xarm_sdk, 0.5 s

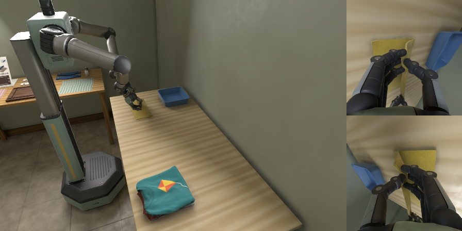R 485 -106 87, 53 7 -85, -85 3 -53, 1, tips 0 -5 144, 23 2 144, 0 13 148, -23 3 145. L 473 101 86, 54 -5 -84, 84 4 53, 3, tips 0 7 143, 23 -4 144, 0 -13 148, -23 -4 145. Base. Camera 291 -1400 897, 28 77 -57, 94 -34 0
right.set_servo_cartesian([484.9, -105.8, 86.5, -148.1, 4.2, -89.6])
right.set_gripper_position(6)
right.move_thumb(0.0, -5.3, 143.6)
right.move_index(23.0, 2.1, 143.9)
right.move_middle(0.0, 13.3, 148.1)
right.move_ring(-23.0, 2.9, 144.6)
left.set_servo_cartesian([473.4, 101.4, 86.2, 147.7, 3.6, 90.5])
left.set_gripper_position(17)
left.move_thumb(0.0, 7.2, 143.3)
left.move_index(23.0, -4.0, 144.3)
left.move_middle(0.0, -13.1, 147.6)
left.move_ring(-23.0, -3.9, 144.8)
base.move(0.0, 0.0, 0.0)

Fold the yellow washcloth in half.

right.set_servo_cartesian([462.1, -105.5, 64.3, -143.2, 4.1, -89.7])
right.set_gripper_position(0)
right.move_thumb(0.0, 3.7, 139.1)
right.move_index(23.0, 1.6, 143.7)
right.move_middle(0.0, 0.4, 143.2)
right.move_ring(-23.0, 1.4, 144.1)
left.set_servo_cartesian([448.5, 101.9, 64.9, 142.8, 3.4, 90.7])
left.set_gripper_position(0)
left.move_thumb(0.0, -1.9, 139.1)
left.move_index(23.0, -3.5, 144.2)
left.move_middle(0.0, -3.1, 144.2)
left.move_ring(-23.0, -1.7, 143.6)
base.move(0.0, 0.1, 0.0)
